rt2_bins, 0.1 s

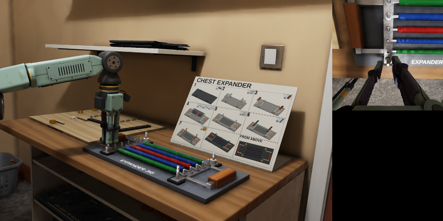R 433 -462 73, 0 0 -100, -1 -100 0, 25. Base. Camera -180 -1231 354, 75 64 -19, 66 -75 5

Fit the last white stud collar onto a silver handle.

0 131 136 134 128 128 126 203 128 128 128
